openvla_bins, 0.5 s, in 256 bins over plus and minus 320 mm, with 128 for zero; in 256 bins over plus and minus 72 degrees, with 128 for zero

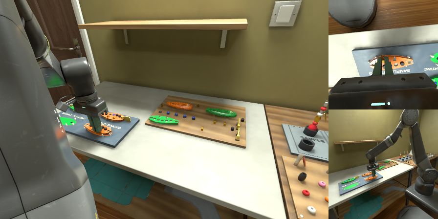R -256 71 610, 3 85 53, -92 -18 35, 7. Base. Camera 421, -3 -85 -53

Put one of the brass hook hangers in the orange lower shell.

128 129 129 128 128 128 39 128 128 128
